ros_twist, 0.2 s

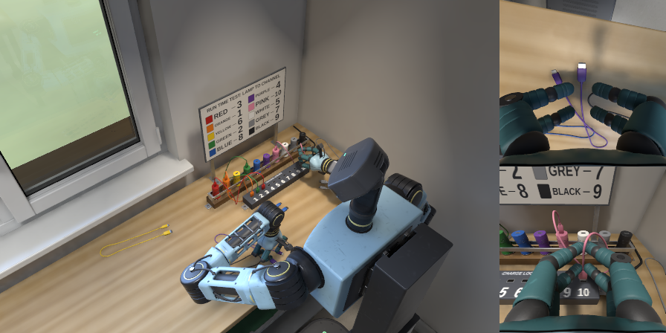R 570 -340 108, 97 0 -25, 1 -100 1, 0, tips 18 -4 132, 19 8 132, -19 9 131, -19 -8 131. L 323 57 40, -1 0 -100, -15 99 0, 20, tips 19 18 109, 19 -18 109, -19 -18 109, -19 18 109. Base. Camera -286 624 1294, 56 -44 -70, -64 -77 -2

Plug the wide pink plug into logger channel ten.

right_twist: {linear: {x: 0.005, y: -0.001, z: -0.017}, angular: {x: 0.00, y: 0.00, z: 0.00}}
right_gripper: {position: 0.000}
right_thumb: {thumb_x: 0.000, thumb_y: 0.000, thumb_z: 0.000}
right_index: {index_x: 0.000, index_y: 0.000, index_z: 0.000}
right_middle: {middle_x: 0.000, middle_y: 0.000, middle_z: 0.000}
right_ring: {ring_x: 0.000, ring_y: 0.000, ring_z: 0.000}
left_twist: {linear: {x: 0.000, y: 0.000, z: 0.000}, angular: {x: 0.00, y: 0.00, z: 0.00}}
left_gripper: {position: 0.020}
left_thumb: {thumb_x: 0.000, thumb_y: 0.000, thumb_z: 0.000}
left_index: {index_x: 0.000, index_y: 0.000, index_z: 0.000}
left_middle: {middle_x: 0.000, middle_y: 0.000, middle_z: 0.000}
left_ring: {ring_x: 0.000, ring_y: 0.000, ring_z: 0.000}
cmd_vel: {linear: {x: 0.000, y: 0.000}, angular: {z: 0.00}}
